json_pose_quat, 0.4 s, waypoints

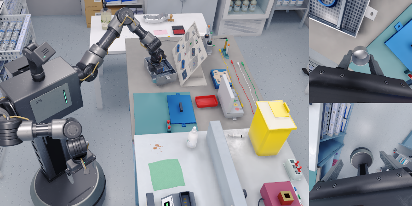R 555 -100 253, 0 0 -100, 0 -100 0, 110. L 176 701 117, 0 0 -100, 99 -15 0, 48. Base. Camera 1319 -423 1532, -49 49 -72, 68 74 4
{"right": {"position": [0.555, -0.100, 0.253], "rotation": [0.000, 1.000, 0.000, 0.000], "gripper": 0.110}, "left": {"position": [0.176, 0.701, 0.117], "rotation": [0.002, 0.759, 0.651, -0.001], "gripper": 0.048}, "base": [0.000, 0.000, 0.000]}

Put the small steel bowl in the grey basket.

{"left": {"position": [0.080, 0.838, 0.135], "rotation": [-0.001, 0.749, 0.662, -0.001], "gripper": 0.044}}
